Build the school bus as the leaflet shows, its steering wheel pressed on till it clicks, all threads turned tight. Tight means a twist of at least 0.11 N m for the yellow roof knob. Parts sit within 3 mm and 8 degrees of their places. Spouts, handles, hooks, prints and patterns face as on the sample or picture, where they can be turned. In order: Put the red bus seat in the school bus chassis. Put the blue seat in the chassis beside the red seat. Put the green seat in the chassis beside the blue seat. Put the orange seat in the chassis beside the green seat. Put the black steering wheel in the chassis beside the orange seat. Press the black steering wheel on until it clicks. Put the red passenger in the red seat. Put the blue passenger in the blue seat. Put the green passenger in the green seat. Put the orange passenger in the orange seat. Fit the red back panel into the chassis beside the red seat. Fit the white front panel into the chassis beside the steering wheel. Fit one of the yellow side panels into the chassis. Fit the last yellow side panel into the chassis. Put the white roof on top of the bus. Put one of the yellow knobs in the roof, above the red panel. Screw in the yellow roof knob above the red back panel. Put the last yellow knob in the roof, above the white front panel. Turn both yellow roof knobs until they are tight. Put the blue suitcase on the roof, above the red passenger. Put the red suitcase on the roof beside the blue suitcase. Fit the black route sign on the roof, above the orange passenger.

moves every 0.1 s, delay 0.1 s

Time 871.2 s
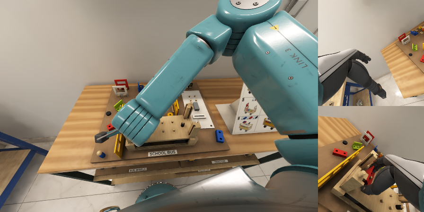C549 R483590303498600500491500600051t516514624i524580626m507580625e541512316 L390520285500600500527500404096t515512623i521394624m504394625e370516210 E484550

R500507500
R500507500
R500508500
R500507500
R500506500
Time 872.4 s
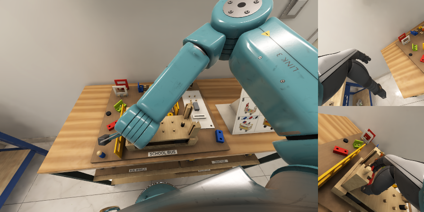C549 R483594304498600500491500600051t515514624i524580626m507580625e540515317 L390520285500600500527500404096t515512623i521394624m504394625e370516210 E484550

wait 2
R500499500t500508500i499496500m500496500
R500498500t501500500i500499500m500499500
Rt500499500i500501500m500501500
Rt500499500i500502500m500502500
Rt500499500i500503500m500502500
Rt500498500i500503500m500503500
Rt500492500i500508500m500508500
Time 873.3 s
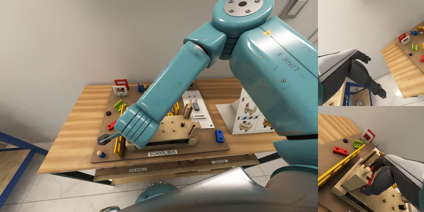C549 R483593304498600500491500600056t515512624i524583626m507583625e540514317 L390520285500600500527500404096t515512623i521394624m504394625e370516210 E484550

R500498500t500488500i500511500m500512500
R500491500m500509500
R500484500
R500476503
R499471510m499500500e513482496
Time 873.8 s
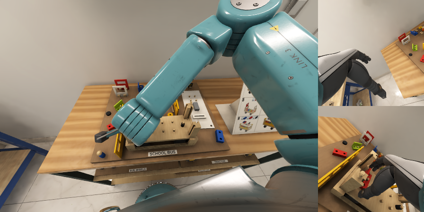C549 R483588304498600500491500600079t515500625i524594626m507594625e541512316 L390520285500600500527500404096t515512623i521394624m504394625e370516210 E484550

R496475526e518485498
R494484542
R493492550
R493496552501500500500
R492499553e507506503
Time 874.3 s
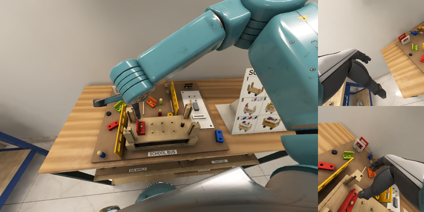C549 R481579322499600500491500600080t515499624i524594626m506594625e550508317 L390521285500600500527500404096t515512623i521394624m504394625e370516210 E484550

R492501552
R493503552
R493505552501500500500
R492508552e491513503
R492510551501499500500e486515503
